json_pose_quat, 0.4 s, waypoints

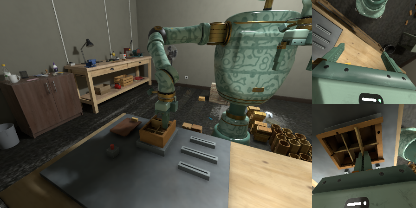R 375 -500 946, 1 0 -100, -91 41 0, 3. L 346 -40 1187, 0 0 -100, 0 100 0, 110. Base. Camera 887 -514 1274, -91 -5 -41, -5 100 -1
{"right": {"position": [0.375, -0.500, 0.946], "rotation": [0.003, -0.542, 0.840, -0.001], "gripper": 0.003}, "left": {"position": [0.346, -0.040, 1.187], "rotation": [0.000, 0.000, -1.000, 0.000], "gripper": 0.110}, "base": [0.000, 0.000, 0.000]}

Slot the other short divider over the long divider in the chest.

{"right": {"position": [0.375, -0.500, 0.943], "rotation": [-0.001, -0.542, 0.840, -0.001], "gripper": 0.000}}
